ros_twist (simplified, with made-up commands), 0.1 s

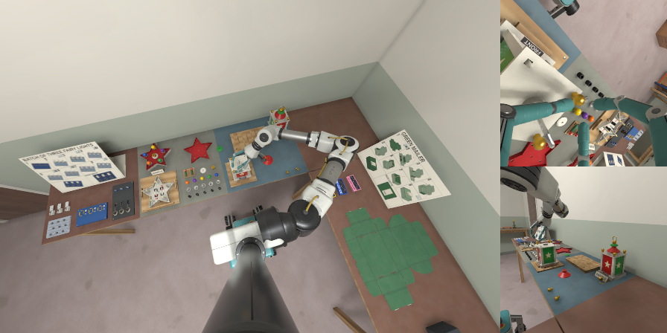R 398 -37 204, -15 64 -76, -20 73 65, 29, tips 0 -21 200, 18 10 200, -18 10 200. Base. Camera 38 -24 1142, 35 -10 -93, -28 -96 0

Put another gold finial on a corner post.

twist: {linear: {x: -0.057, y: -0.231, z: 0.063}, angular: {x: -0.14, y: -0.93, z: 0.60}}
gripper: {position: 0.029}
thumb: {thumb_x: 0.000, thumb_y: 0.000, thumb_z: 0.000}
index: {index_x: 0.000, index_y: 0.000, index_z: 0.000}
middle: {middle_x: 0.000, middle_y: 0.000, middle_z: 0.000}
cmd_vel: {linear: {x: 0.000, y: 0.000}, angular: {z: 0.00}}
